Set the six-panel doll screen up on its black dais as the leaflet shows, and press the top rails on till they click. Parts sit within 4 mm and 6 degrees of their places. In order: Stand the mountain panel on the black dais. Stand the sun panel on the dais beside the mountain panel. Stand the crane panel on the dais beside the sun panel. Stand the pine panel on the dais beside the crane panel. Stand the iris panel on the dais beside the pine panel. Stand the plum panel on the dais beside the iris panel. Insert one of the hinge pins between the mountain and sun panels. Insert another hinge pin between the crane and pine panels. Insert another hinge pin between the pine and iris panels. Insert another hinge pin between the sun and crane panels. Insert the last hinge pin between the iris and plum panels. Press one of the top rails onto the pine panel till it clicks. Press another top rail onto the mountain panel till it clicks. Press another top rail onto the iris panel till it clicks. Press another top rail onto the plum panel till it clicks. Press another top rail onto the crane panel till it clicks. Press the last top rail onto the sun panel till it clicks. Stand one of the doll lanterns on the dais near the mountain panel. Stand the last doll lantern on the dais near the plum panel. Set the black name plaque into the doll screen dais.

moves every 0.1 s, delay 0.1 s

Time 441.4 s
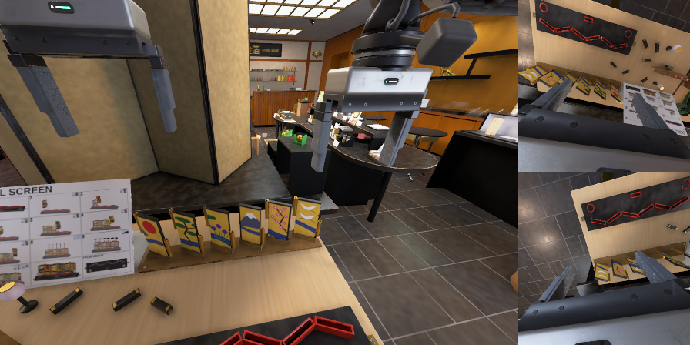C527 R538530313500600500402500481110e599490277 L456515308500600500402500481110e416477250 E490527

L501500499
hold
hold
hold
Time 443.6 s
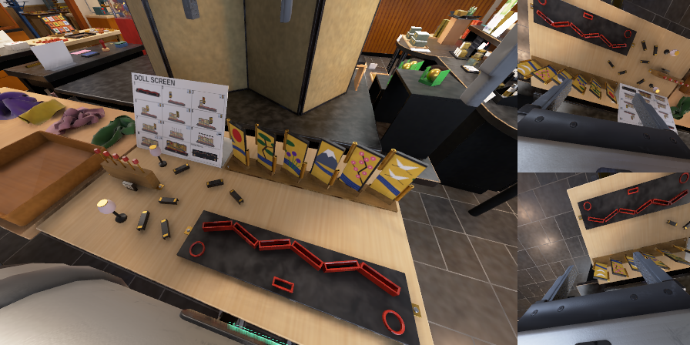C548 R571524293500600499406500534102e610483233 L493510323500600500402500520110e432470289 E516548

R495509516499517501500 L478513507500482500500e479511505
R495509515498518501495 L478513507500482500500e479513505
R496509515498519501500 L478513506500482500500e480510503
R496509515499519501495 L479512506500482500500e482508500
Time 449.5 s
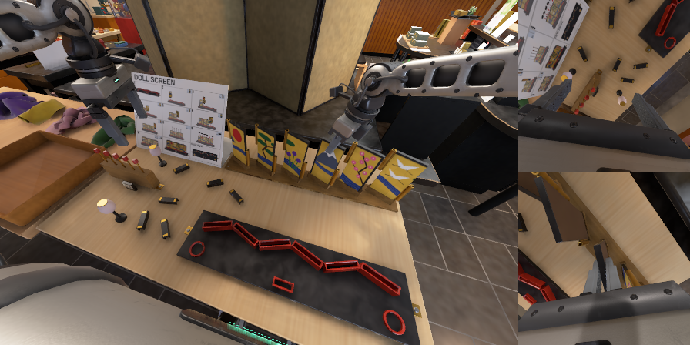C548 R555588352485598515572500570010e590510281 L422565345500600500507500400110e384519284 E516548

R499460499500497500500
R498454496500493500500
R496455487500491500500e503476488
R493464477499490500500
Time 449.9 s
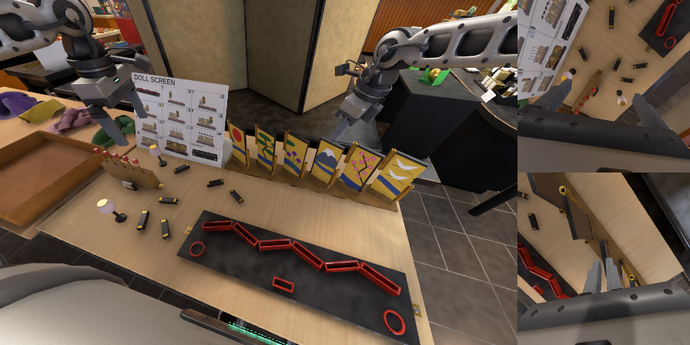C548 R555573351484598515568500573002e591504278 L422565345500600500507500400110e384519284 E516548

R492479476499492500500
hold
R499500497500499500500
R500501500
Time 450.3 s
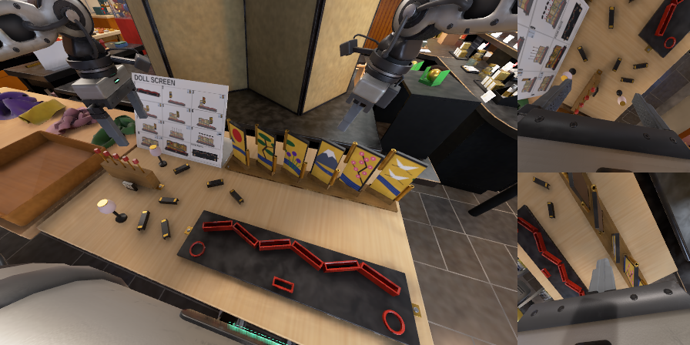C548 R552563343483598512560500580000e593497273 L422565345500600500507500400110e384519284 E516548

hold
R500501501500501500510
R502508505500502500500
R504515510500505500519
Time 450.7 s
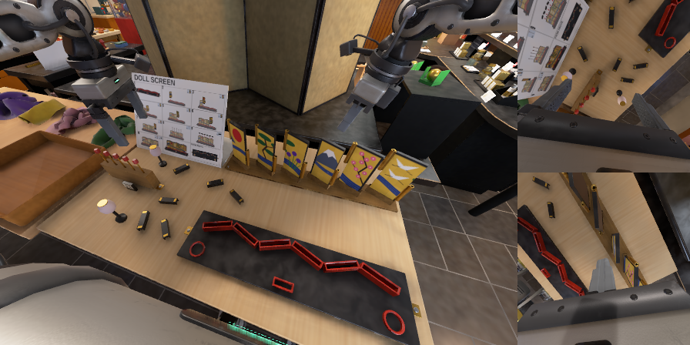C548 R552563343483598512560500580009e593497273 L422565345500600500507500400110e384519284 E516548

R505522515500508500500
R506524517500510500507
R505520515500508499500
R503513510501505499500
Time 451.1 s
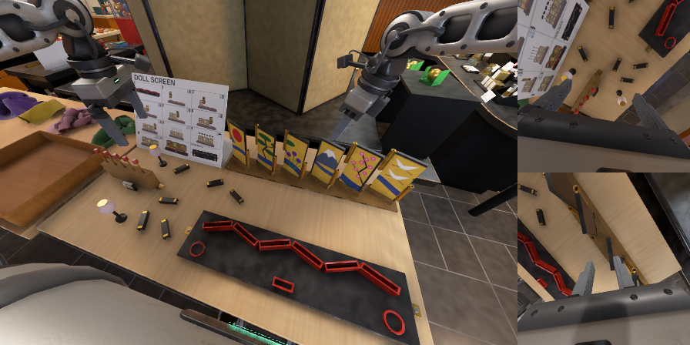C548 R554573350485598514570500572035e590503278 L422565345500600500507500400110e384519284 E516548

R502507505
R501503502500501500500
hold
hold
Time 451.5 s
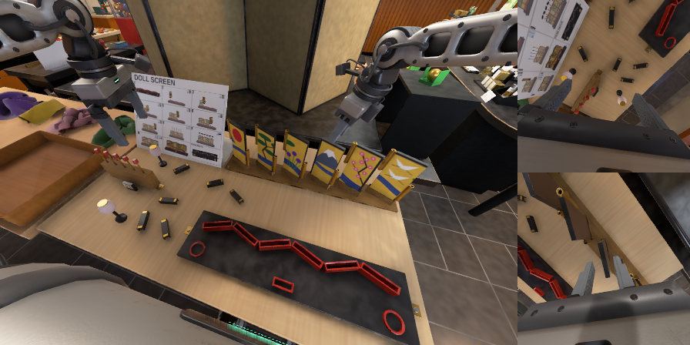C548 R555576352486598515572500570035e590504279 L422565345500600500507500400110e383519284 E516548

R500501500
R500508500
R500515500
R500517500500501501500
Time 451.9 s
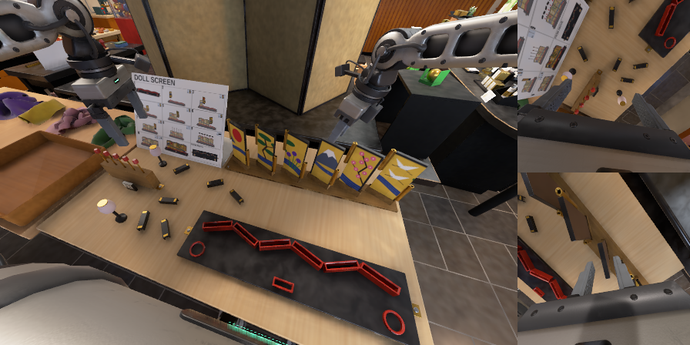C548 R555577352486598515572500569035e590505279 L422565345500600500507500400110e384519284 E516548

R500516500
R501516500500500500500
R500515500
R500514500
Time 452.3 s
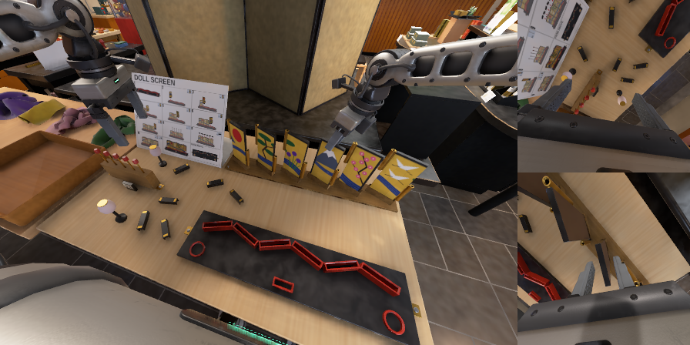C548 R555585352485598515572500569035e590509281 L422565345500600500507500400110e384519284 E516548

R500512500
R500507500
hold
hold
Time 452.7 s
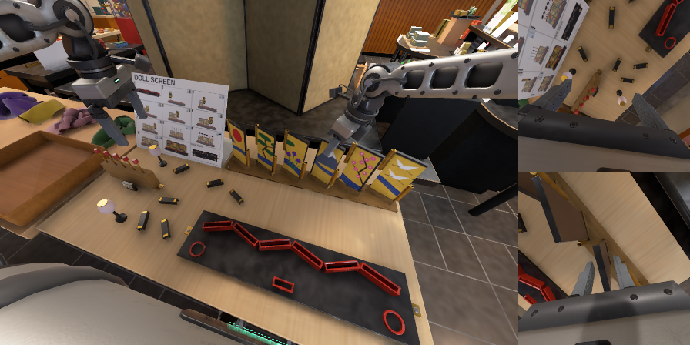C548 R555589352485598515572500569035e590511281 L422565345500600500507500400110e384519284 E516548

R500500500500500500465
hold
hold
hold
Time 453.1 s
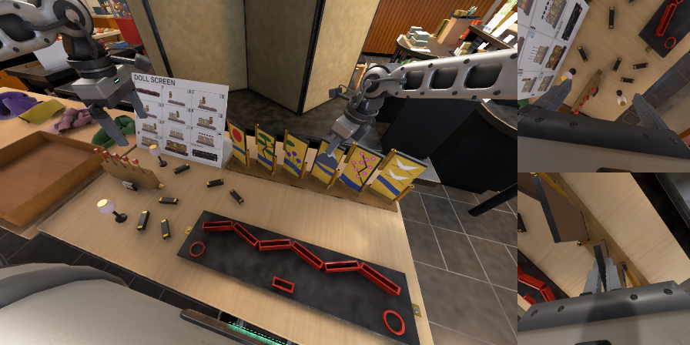C548 R555589352485598515572500569009e590511281 L422565345500600500507500400110e384519284 E516548

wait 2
R500488500
R500474500
R500460499500497500500e499480493
R498453496500493500500e500477490
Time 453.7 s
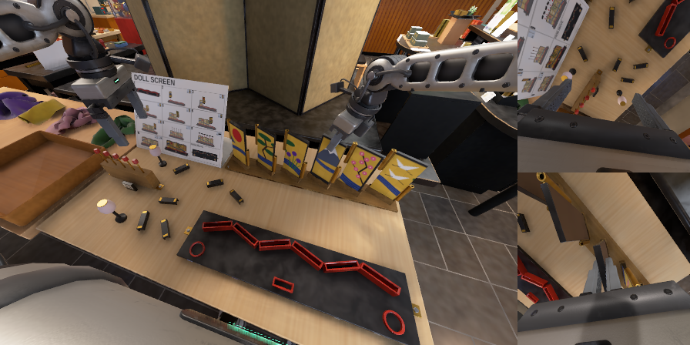C548 R555584352485598515572500569010e590509280 L422565345500600500507500400110e383519284 E516548

R495454487500491500500e504477487
R492463477500490500500e509478483
R491478473500491500500
R489492471500492500500
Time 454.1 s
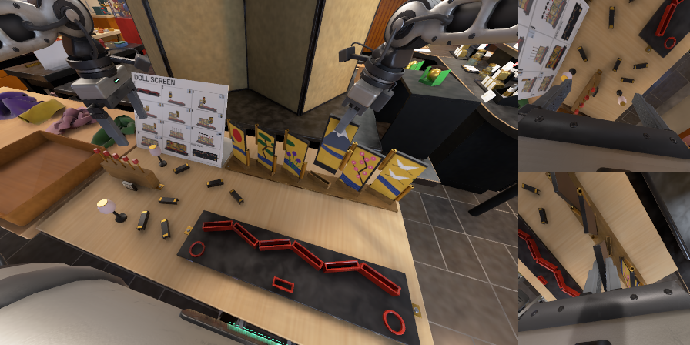C548 R553564345484598513562500579010e593497273 L422565345500600500507500400110e384519284 E516548

R483501468499491500500
R476503466499490500500
R466504466500488500500
R457505468500486500500e490491501
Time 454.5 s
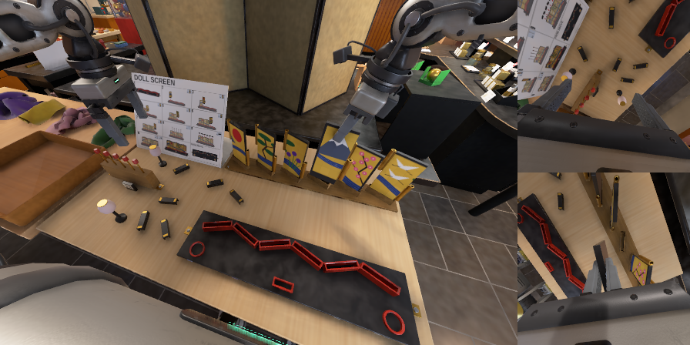C548 R546564333482598511552500585010e596494269 L422565345500600500507500400110e383519284 E516548

R452505473500486500500e482492508
R450504477500486500500e478495512
R449504479500486500500e473497514
R448505482499486500500e469499516
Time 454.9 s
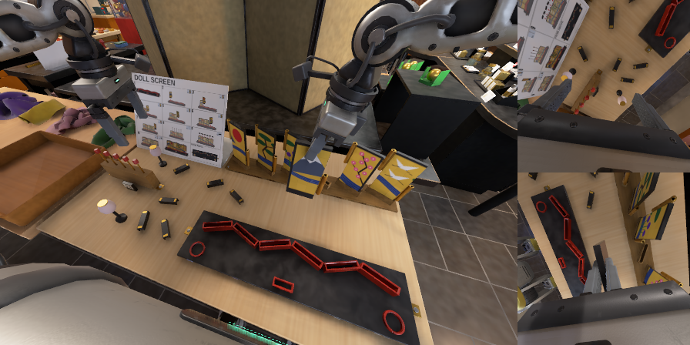C548 R523566319481598507530499595010e586491273 L422565345500600500507500400110e384519284 E516548

R448504484499486501500e466501517
R447504486500487501500
R447504487501487500500
R447504488500488500500
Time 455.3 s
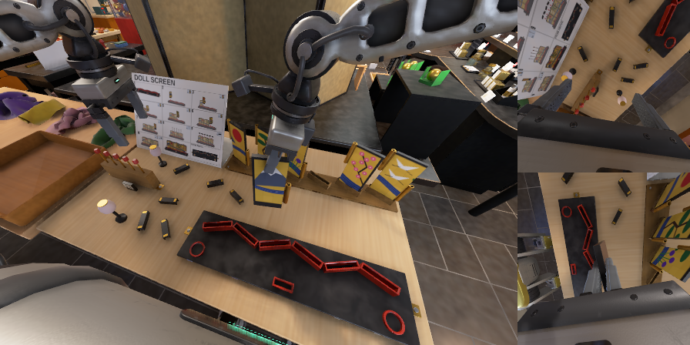C548 R503568313480598502513500599010e574491279 L422565345500600500507500400110e383519284 E516548

R447504488500489501500
R448505489500490501500
R456508491500493500500
R467512493500497500500
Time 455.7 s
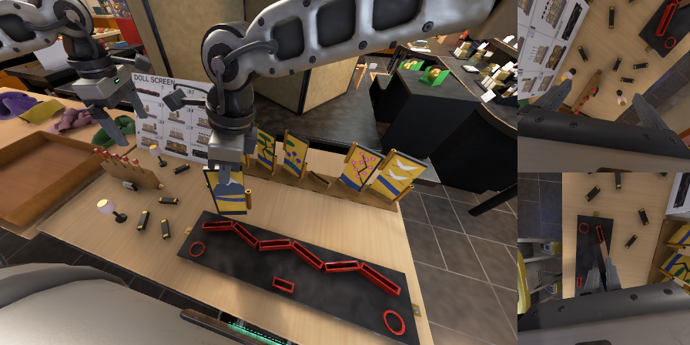C548 R477571307480598499494500600010e552497285 L422565345500600500507500400110e384519284 E516548

R482516496
R495517499
R500512500
R500505500
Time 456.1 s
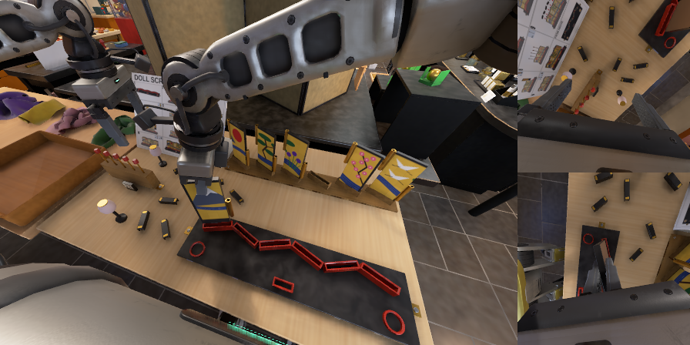C548 R471577306479598498493500600010e547500286 L422565345500600500507500400110e384519284 E516548

R501502500
hold
hold
hold
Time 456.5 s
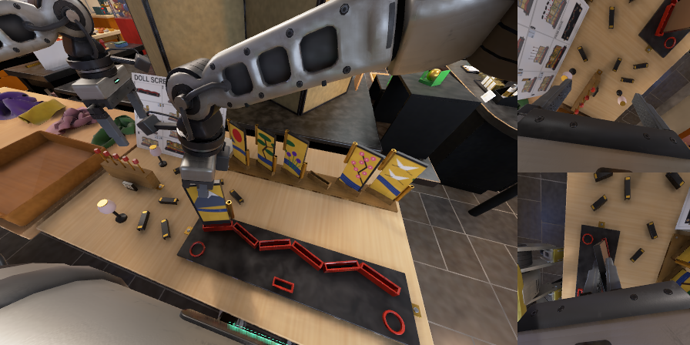C548 R471578306479598499493500600010e547500286 L422565345500600500507500400110e383519284 E516548

R500504500
R500508501500500501500
R500511500
R500511500e497502500
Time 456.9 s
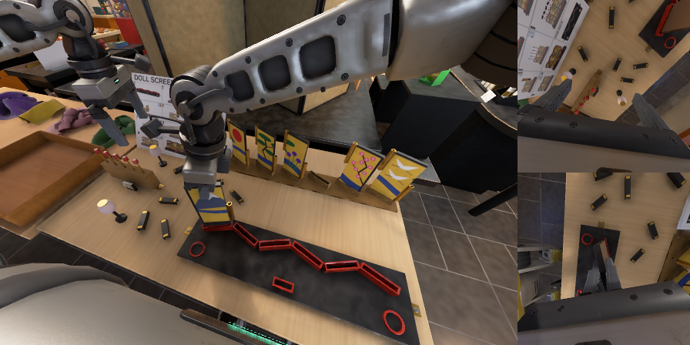C548 R471581306479598498493500600010e547502287 L422565345500600500507500400110e383519284 E516548

R500513500
R500514500
R500509500
hold
